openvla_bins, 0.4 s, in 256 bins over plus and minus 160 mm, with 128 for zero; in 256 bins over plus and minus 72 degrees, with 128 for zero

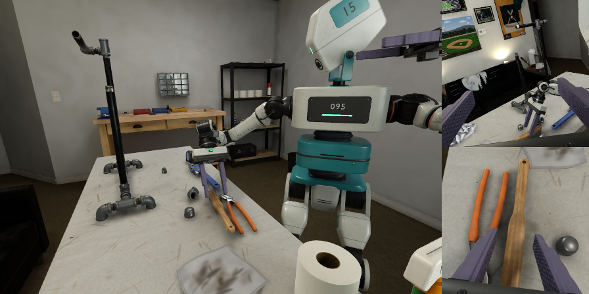R -17 164 773, 17 93 -32, -96 9 -25, 56. L 435 -279 615, -99 6 15, 14 -17 97, 128. Camera 424, -2 -96 -26

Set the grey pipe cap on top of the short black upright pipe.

129 145 130 128 128 128 32 128 128 128 128 128 128 255
